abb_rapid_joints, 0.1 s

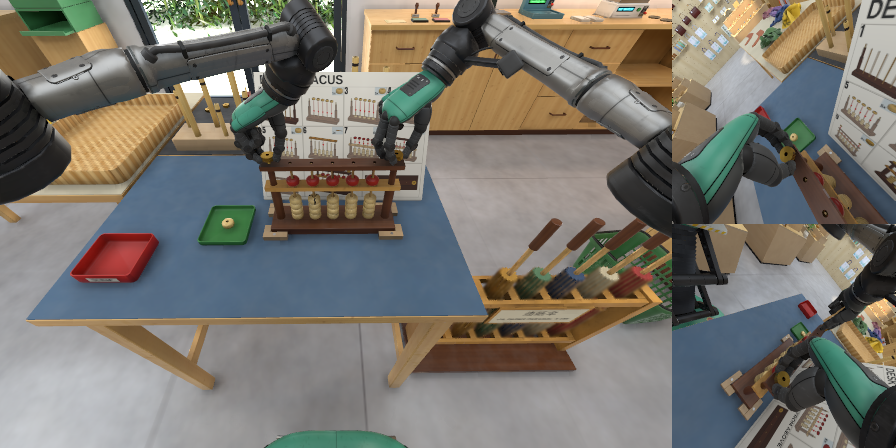R joints 99 24 -76 48 117 -96 -84, 599 -118 194, 2 0 -100, -37 93 -1, 17, tips 16 31 124, 24 61 125, 6 65 125, -10 43 56, -22 42 51. L joints 108 18 -94 72 69 -114 128, 596 133 193, 2 -2 -100, -17 -99 2, 18, tips 15 -31 124, 24 -63 125, 6 -63 125, -10 -43 56, -22 -41 51. Torso joints 207. Base. Camera 160 0 474, 67 0 -74, 0 -100 0
T_ROB_R: MoveAbsJ [98.6,23.6,-76.3,48.0,117.1,-95.5,-84.1], vmax, fine, tool0;
T_ROB_R: g_MoveTo 16.9;
T_ROB_R: Set_thumb [16.1,31.0,123.6];
T_ROB_R: Set_index [24.1,61.2,125.3];
T_ROB_R: Set_middle [5.7,64.6,125.2];
T_ROB_R: Set_ring [-9.8,42.8,55.9];
T_ROB_R: Set_little [-22.1,42.2,51.2];
T_ROB_L: MoveAbsJ [107.7,18.0,-93.9,72.0,69.2,-114.5,128.1], vmax, fine, tool0;
T_ROB_L: g_MoveTo 17.5;
T_ROB_L: Set_thumb [15.2,-30.6,124.3];
T_ROB_L: Set_index [23.9,-63.5,125.2];
T_ROB_L: Set_middle [5.8,-62.7,125.2];
T_ROB_L: Set_ring [-10.1,-43.0,55.9];
T_ROB_L: Set_little [-21.8,-41.4,50.7];
Set_torso [207.2];
Set_base [0.0,0.0,0.0];

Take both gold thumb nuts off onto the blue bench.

T_ROB_R: MoveAbsJ [99.0,23.3,-76.2,47.3,117.2,-96.0,-84.0], vmax, fine, tool0;
T_ROB_R: g_MoveTo 2.0;
T_ROB_R: Set_thumb [16.4,45.4,119.0];
T_ROB_R: Set_index [21.9,52.8,122.2];
T_ROB_R: Set_middle [5.7,56.4,122.0];
T_ROB_R: Set_ring [-9.9,43.0,55.6];
T_ROB_R: Set_little [-21.7,41.7,51.5];
T_ROB_L: MoveAbsJ [109.6,18.0,-95.9,72.1,71.5,-113.5,128.3], vmax, fine, tool0;
T_ROB_L: g_MoveTo 2.6;
T_ROB_L: Set_thumb [16.3,-47.4,119.3];
T_ROB_L: Set_index [22.7,-55.8,123.1];
T_ROB_L: Set_middle [6.2,-54.1,122.5];
T_ROB_L: Set_ring [-10.4,-42.4,56.0];
T_ROB_L: Set_little [-21.2,-41.0,50.9];
Set_base [0.1,0.0,0.0];
